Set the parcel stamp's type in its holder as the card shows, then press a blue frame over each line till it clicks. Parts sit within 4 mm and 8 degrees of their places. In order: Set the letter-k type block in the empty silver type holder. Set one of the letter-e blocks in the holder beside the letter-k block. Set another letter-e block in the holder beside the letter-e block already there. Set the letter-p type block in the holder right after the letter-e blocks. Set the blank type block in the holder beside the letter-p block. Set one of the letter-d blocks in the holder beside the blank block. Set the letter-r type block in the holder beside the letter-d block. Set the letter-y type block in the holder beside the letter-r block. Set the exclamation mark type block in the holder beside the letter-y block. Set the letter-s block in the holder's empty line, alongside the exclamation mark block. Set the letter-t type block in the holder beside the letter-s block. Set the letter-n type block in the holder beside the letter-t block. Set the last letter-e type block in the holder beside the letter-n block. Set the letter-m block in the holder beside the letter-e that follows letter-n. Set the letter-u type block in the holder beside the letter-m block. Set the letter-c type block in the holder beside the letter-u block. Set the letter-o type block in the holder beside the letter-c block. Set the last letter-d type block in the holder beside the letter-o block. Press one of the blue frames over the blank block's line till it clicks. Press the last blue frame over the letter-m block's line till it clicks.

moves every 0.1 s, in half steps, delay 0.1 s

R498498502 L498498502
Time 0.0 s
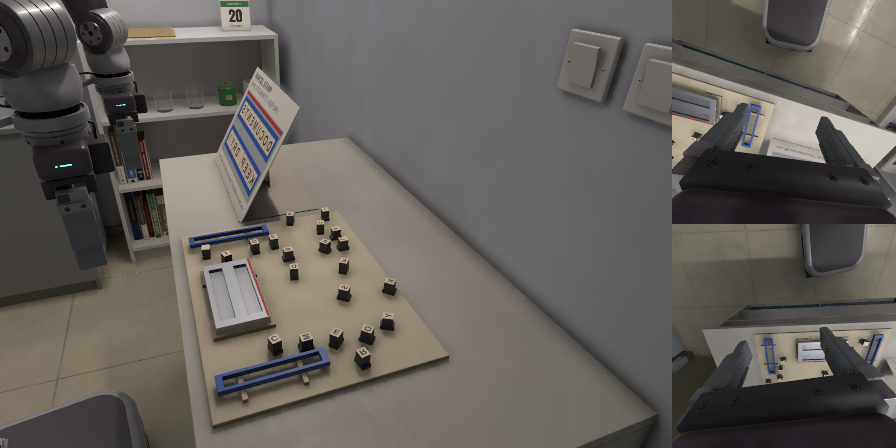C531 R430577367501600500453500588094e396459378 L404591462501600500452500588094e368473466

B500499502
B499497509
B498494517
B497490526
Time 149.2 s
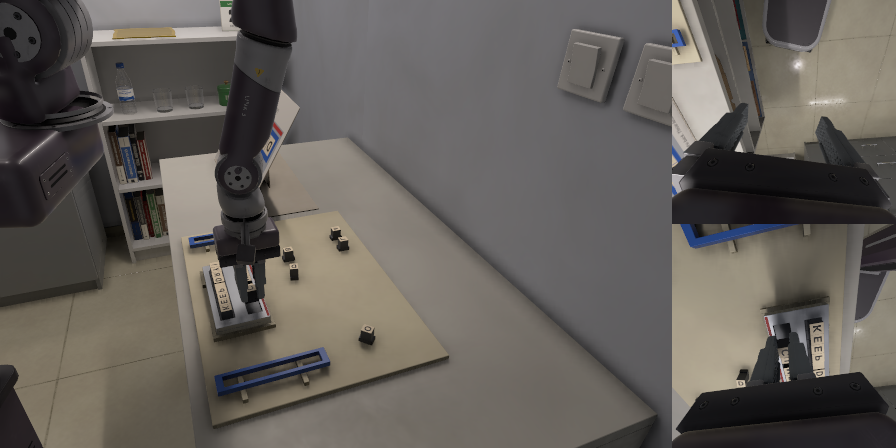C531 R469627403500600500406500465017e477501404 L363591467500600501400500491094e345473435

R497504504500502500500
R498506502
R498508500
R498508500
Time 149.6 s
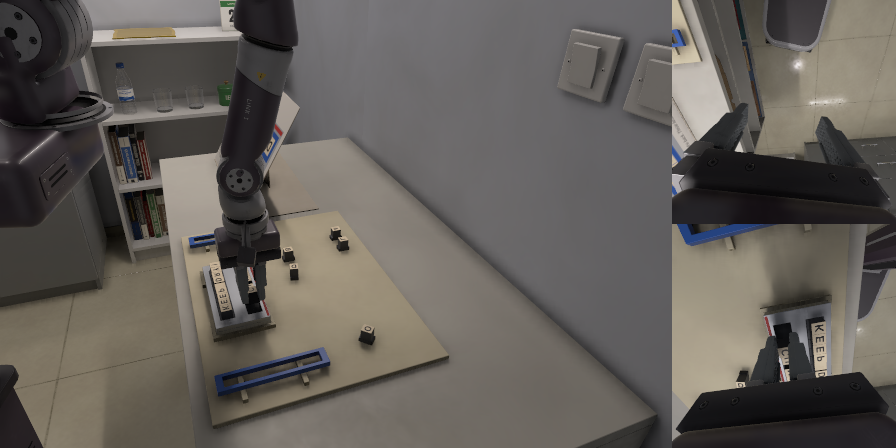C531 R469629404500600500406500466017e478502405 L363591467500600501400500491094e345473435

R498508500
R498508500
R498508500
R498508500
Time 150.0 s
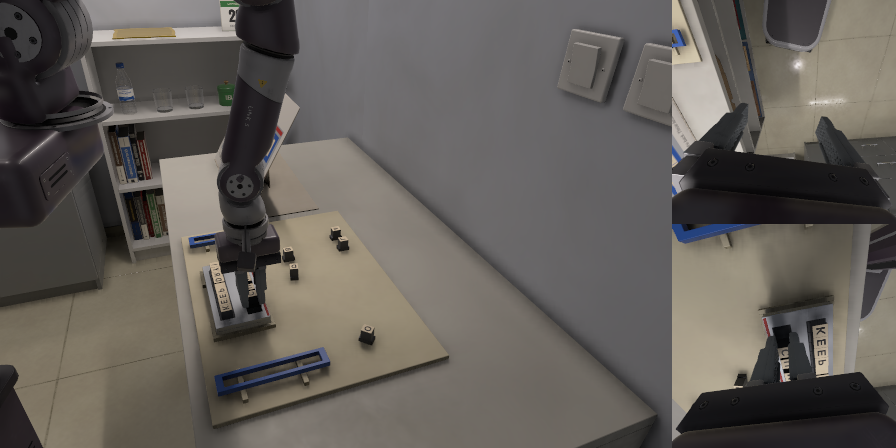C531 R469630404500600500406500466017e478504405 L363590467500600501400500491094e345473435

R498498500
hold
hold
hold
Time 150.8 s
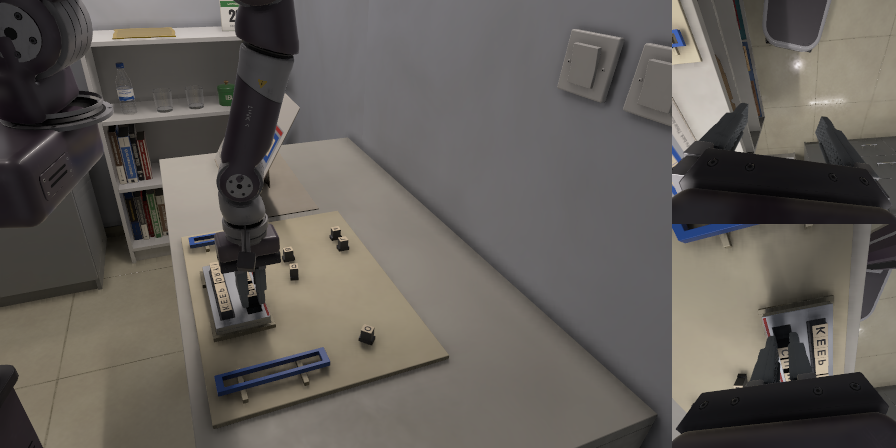C531 R469630404500600500406500466017e478504405 L363591467500600501400500491094e345473435

R494498515
R492498515
hold
R498498502
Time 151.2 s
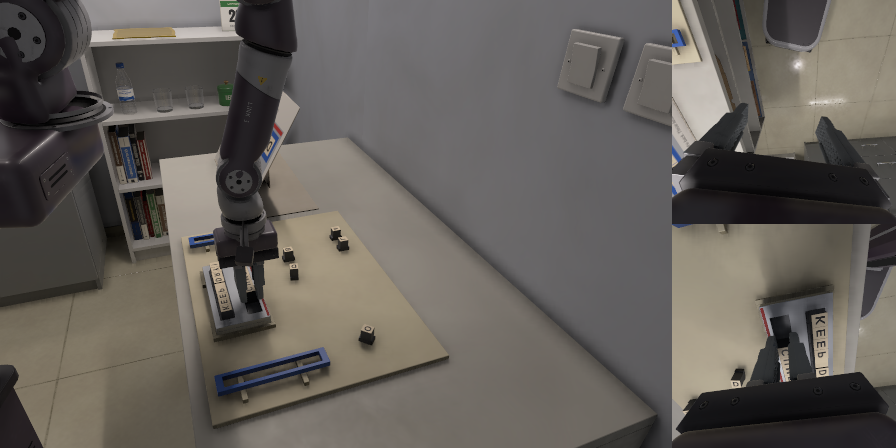C531 R468630407501600499406500466017e477504409 L363591467500600501400500491094e345473435

hold
hold
R498498502500500500511
hold
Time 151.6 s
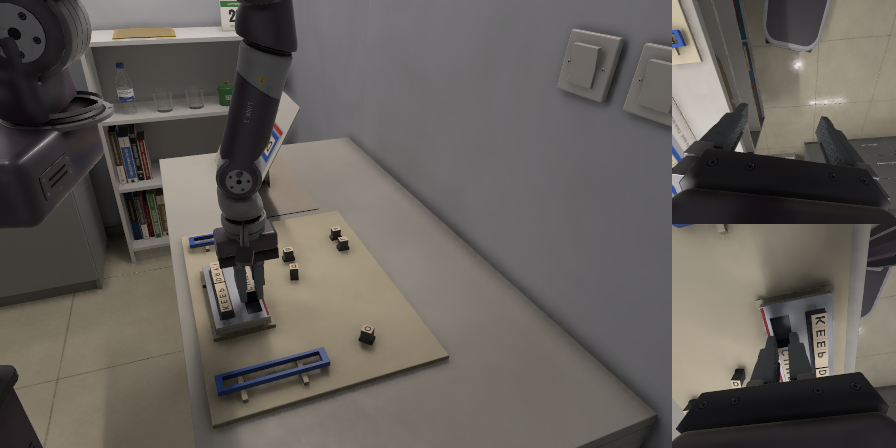C531 R468630407500600499406500466025e477504409 L363590467500600501400500491094e345473435

hold
hold
hold
R498492498
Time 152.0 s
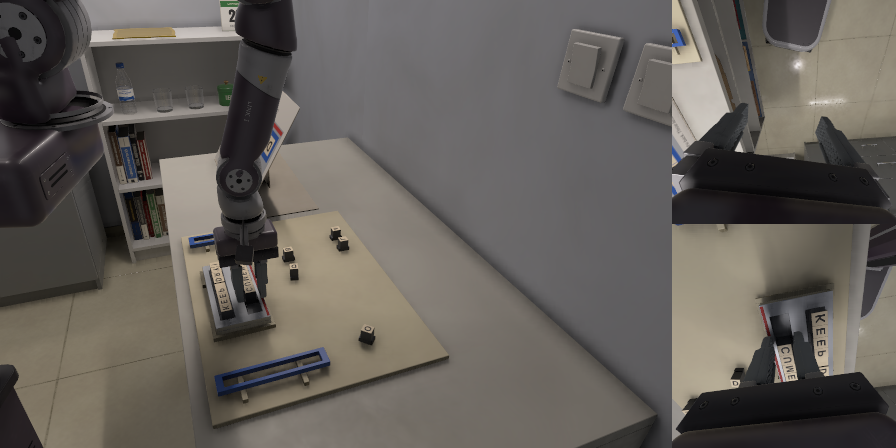C531 R468630408500600499406500466028e477504410 L363591467500600501400500491094e345473435

R498484500
R502476498
R511474496500502500500
R534482487500508500500
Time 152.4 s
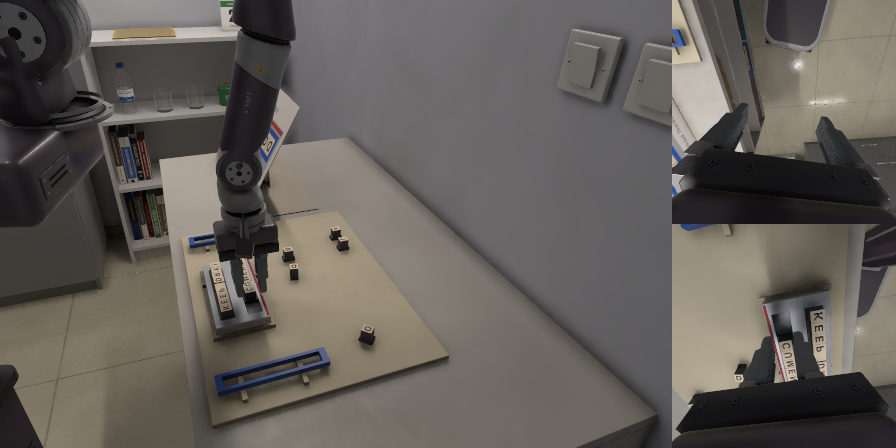C531 R469626407501600500406500466028e477501409 L363591467500600501400500491094e345473435

R560492478500514500500
R589498471500516500500
R612500464500520500500
R617498460500534500500e518514462
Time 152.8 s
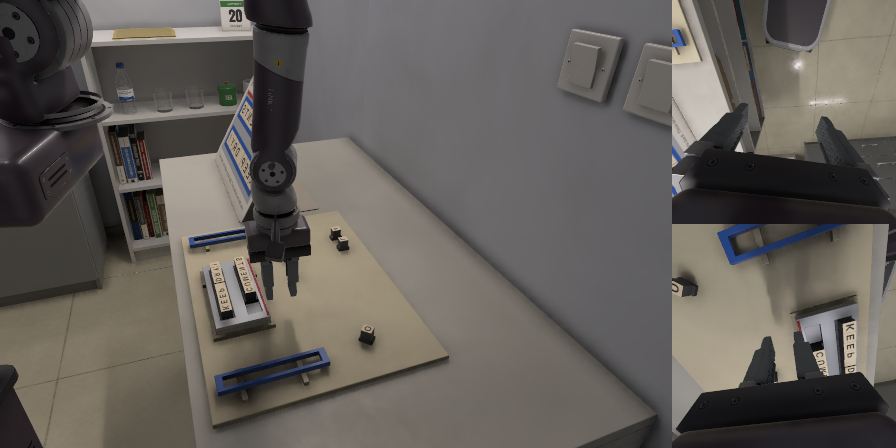C531 R488625401500600500402500478028e480499401 L363591467500600501400500491094e345473435

R617498462500548500500 Le500498502
R606498463498562500500
R594500467498570498500
R566508477498560498500
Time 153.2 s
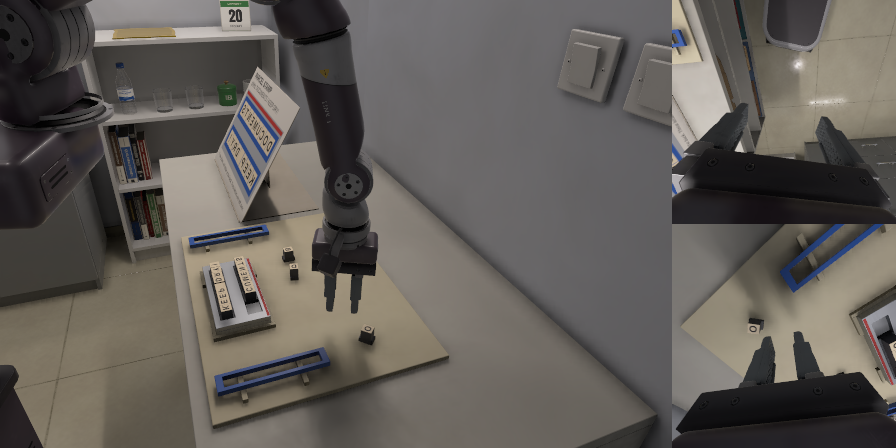C531 R512625393499600500403499523028e485504394 L363591467500600501400500491094e345473435

R542510486498544498500
R522510491500524498500
R505508497500508498500
hold
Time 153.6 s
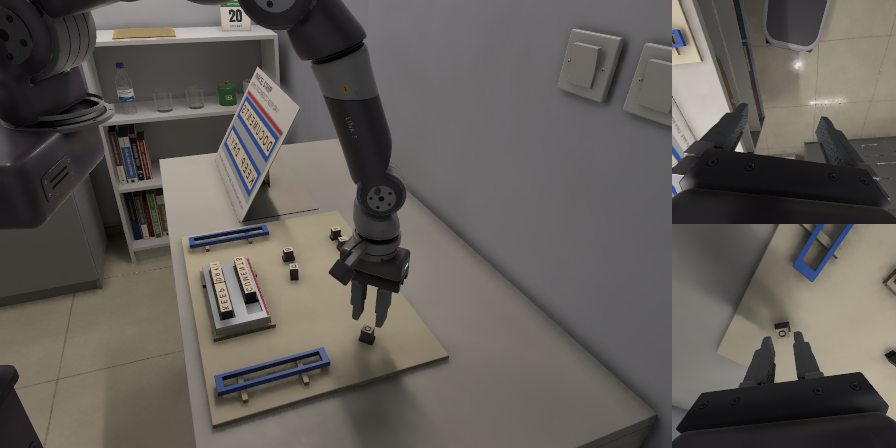C531 R518628391500600500410500543028e486508393 L363590467500600501400500491094e345473435

R498500502
hold
hold
R498504500
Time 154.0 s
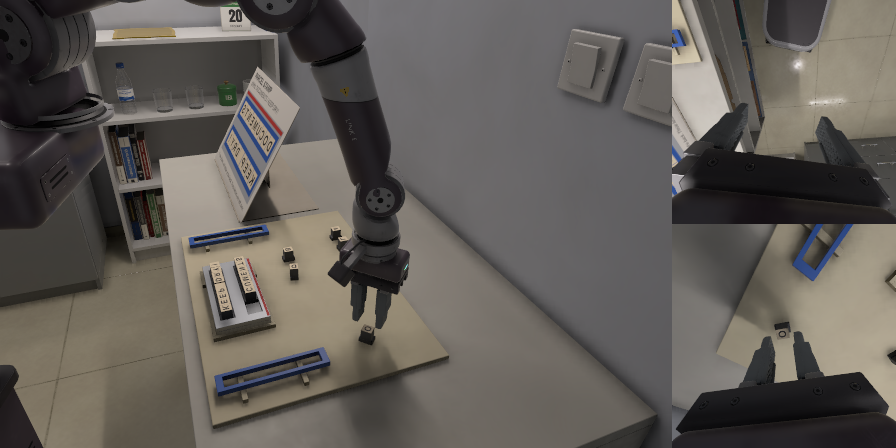C531 R518628391500600500410500543028e486509393 L363591467500600501400500491094e345473435

R498510500
R500516500
R500522500
R498520500
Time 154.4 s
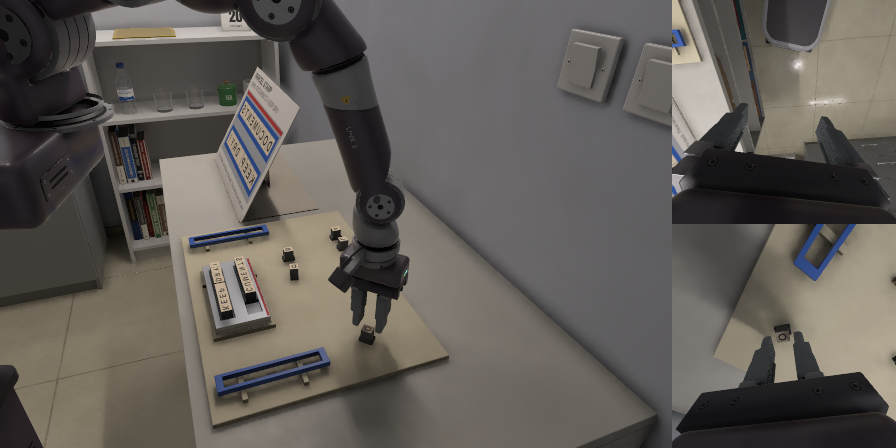C531 R519631391500600500410500543028e487511393 L363591467500600501400500491094e345473435

R496512499500502500484
R498504500
hold
hold
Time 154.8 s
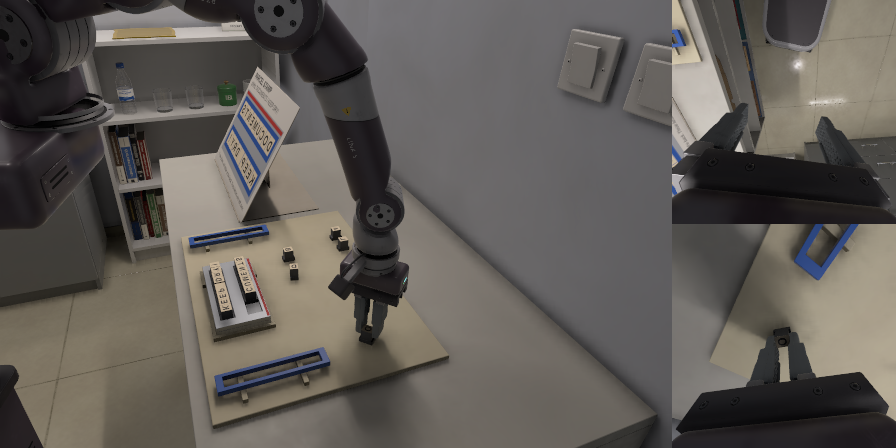C531 R519634391500600500410500544017e487514393 L363591467500600501400500491094e345473435

R498498500
R498488500
R498476500
R498460500500502500500
R496448499500506500500
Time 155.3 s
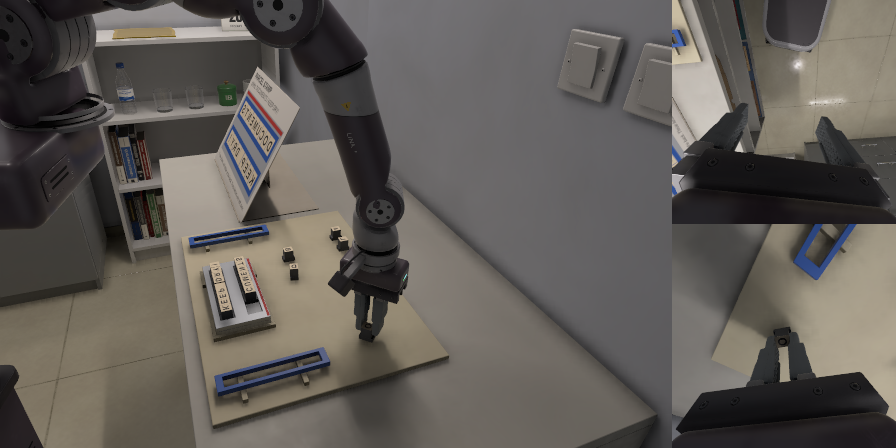C531 R519630391500600500410500544017e487509393 L363591467500600501400500491094e345473435

R492454501500522500500
R486466502500540500500
R479482503500560500500
R473494504500578502500
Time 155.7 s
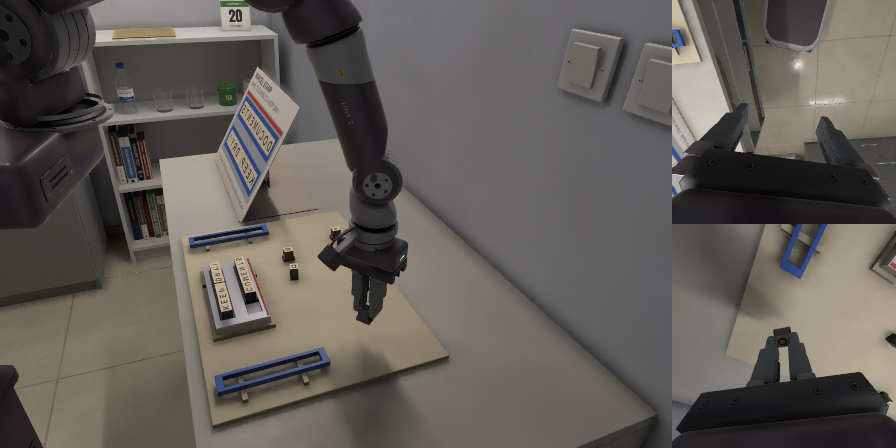C531 R517622391501600500419501559017e485503393 L363591467500600501400500491094e345473435

R471498506500588500500
R471498506500594500500
R469498506500596500500
R469498508500596500500
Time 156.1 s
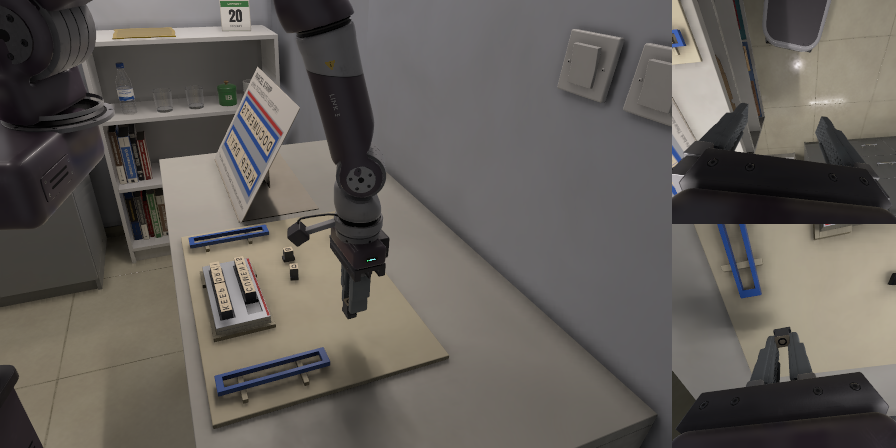C531 R511622393500600500472501596017e483500394 L363591467500600501400500491094e345473435

R469498508500596500500
R469498506500594500500
R469498506500596500500
R469498506500596500500
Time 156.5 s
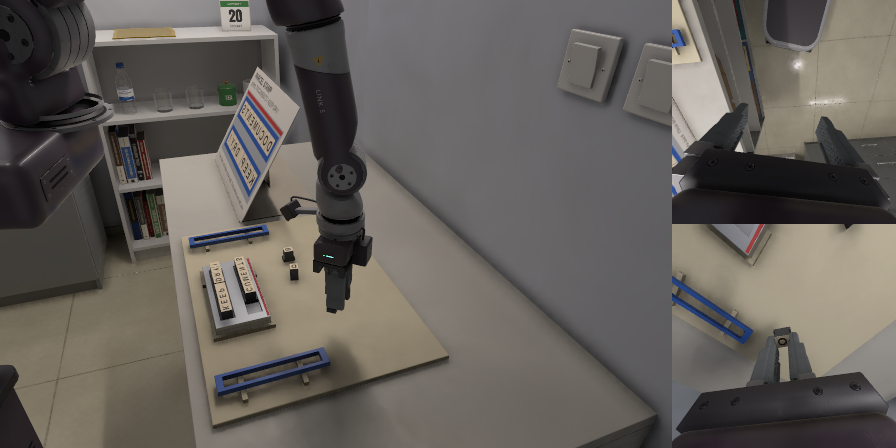C531 R504622394500600499551500586017e481498396 L363591467500600501400500491094e345473435

R465498507502588500500
R460498508500576500500
R444498512500554500500
R427498516500532500500
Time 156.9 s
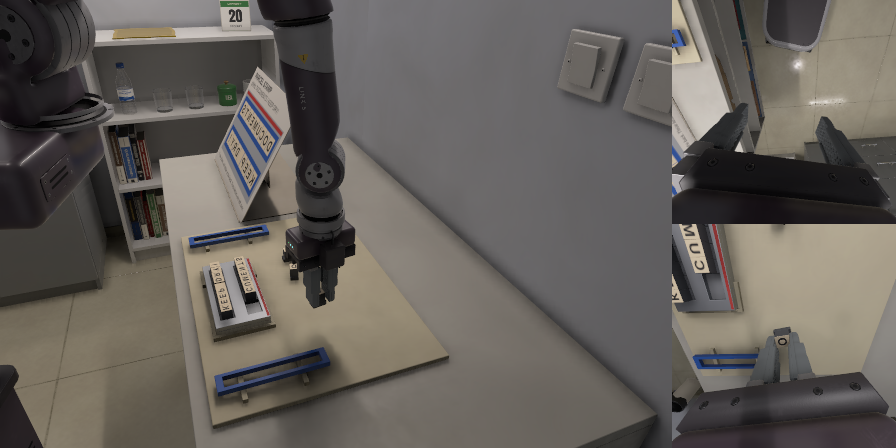C531 R496622396500600500592500539017e479496397 L363591467500600501400500491094e345473435

R413498518
R404498520500498500500
R417502518500492500500
R437506513502492502500
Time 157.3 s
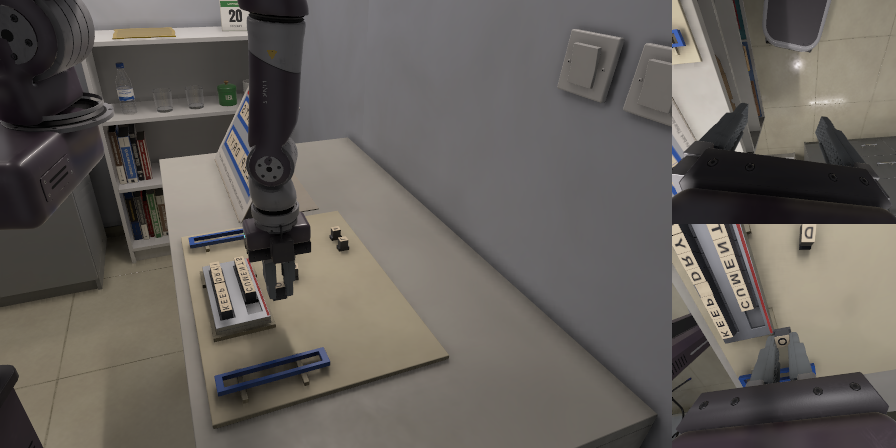C531 R479622400501600500595499532017e476495400 L363591467500600501400500491094e345473435

R463514507
R484522502
R494520499
R498512500
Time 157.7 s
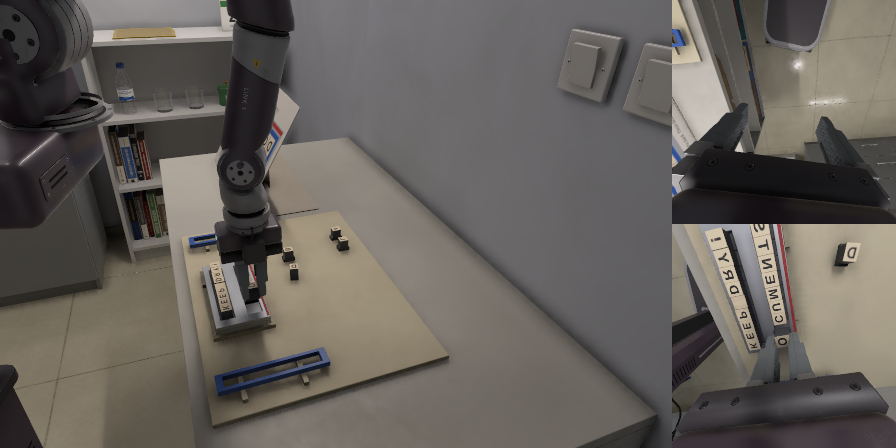C531 R470625402499600500594500535017e476498402 L363591467500600501400500491094e345473435

R498504500
hold
hold
hold
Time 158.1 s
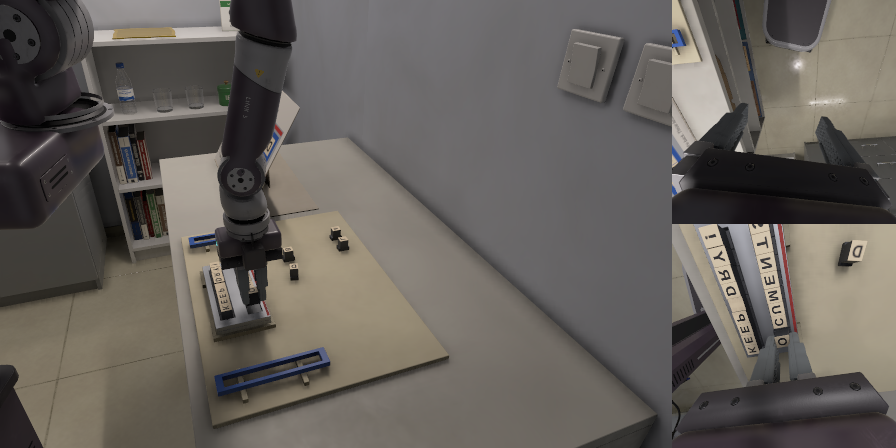C531 R470627402500600500594500535017e477500402 L363591467500600501400500491094e345473435

hold
R498502500
R496504499
R496506499500502498500
R498506500
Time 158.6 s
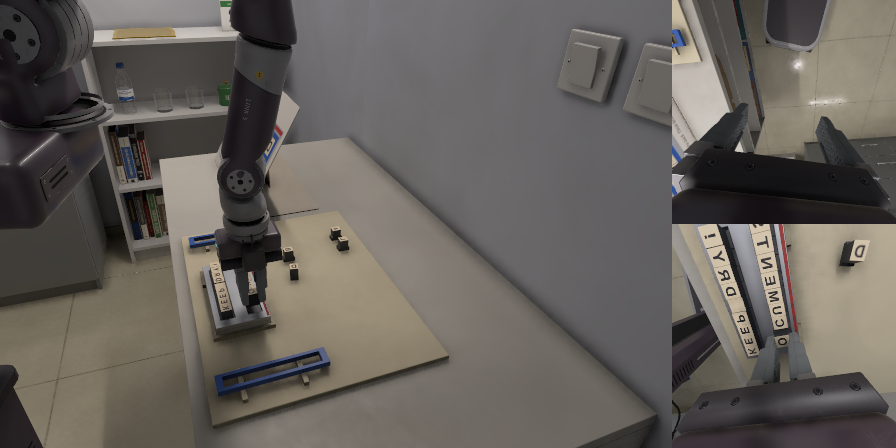C531 R470628402500600500594500535017e477501402 L363591467500600501400500491094e345473435

R498508500
R498508500
R498508500
R498508500
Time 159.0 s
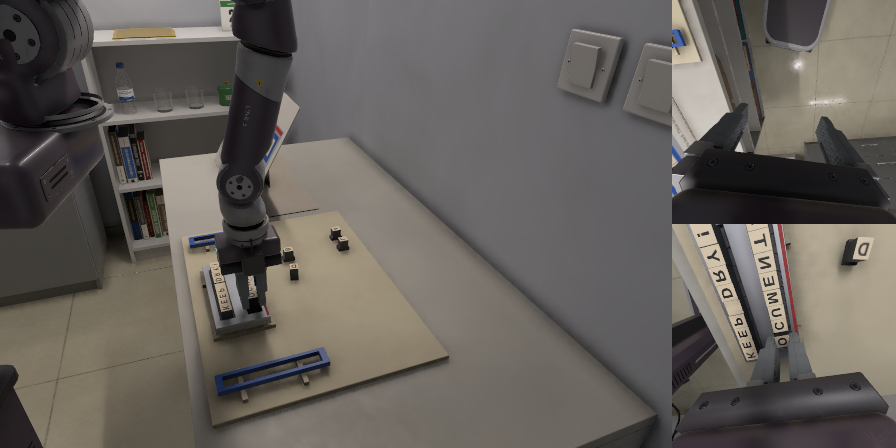C531 R470630402500600500594500534017e477503403 L363591467500600501400500491094e345473435

R498508500
R498498500
hold
hold
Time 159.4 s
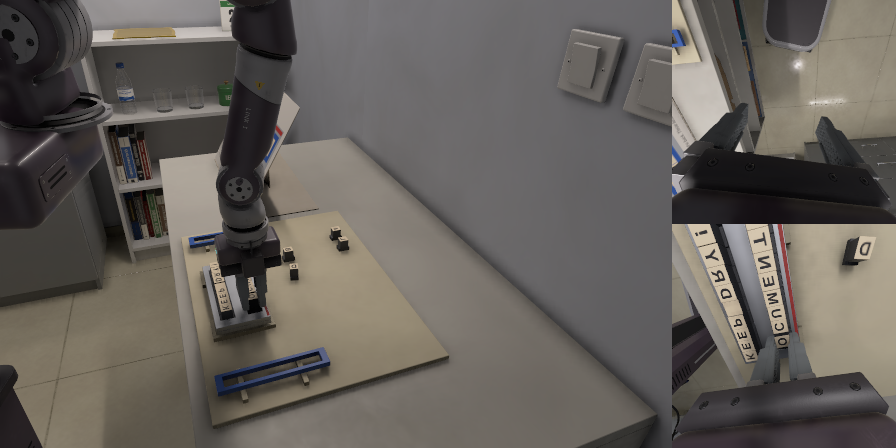C531 R470630402500600500594500534017e477504403 L363591467500600501400500491094e345473435

hold
hold
hold
R497498504
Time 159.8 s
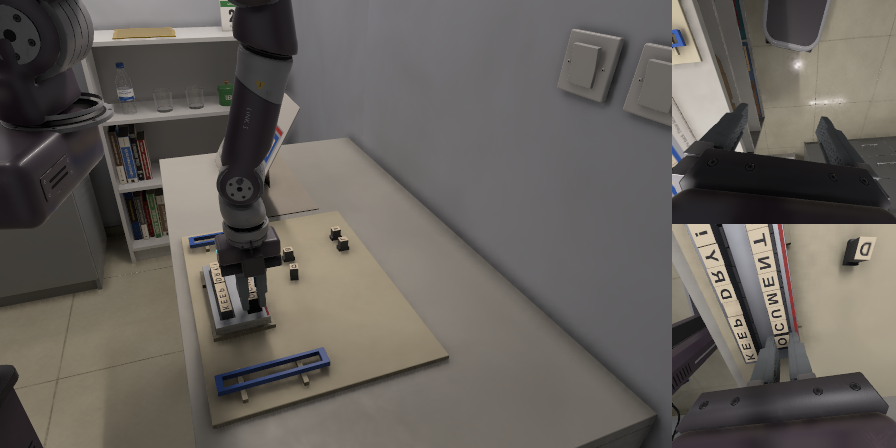C531 R470630402500600500594499534017e477504403 L363591467500600501400500491094e345473435

R495498507
hold
hold
hold
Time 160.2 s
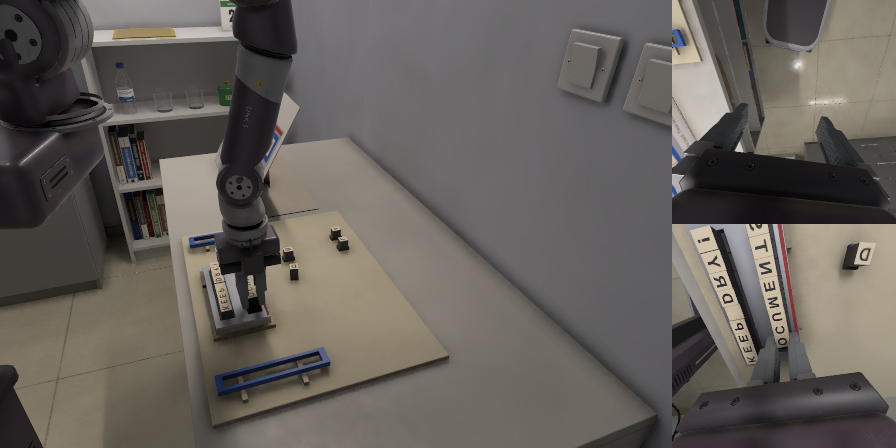C531 R469630403500600500594500534017e477504404 L363591467500600501400500491094e345473435

R498498500500500500511
hold
hold
hold
R498494500
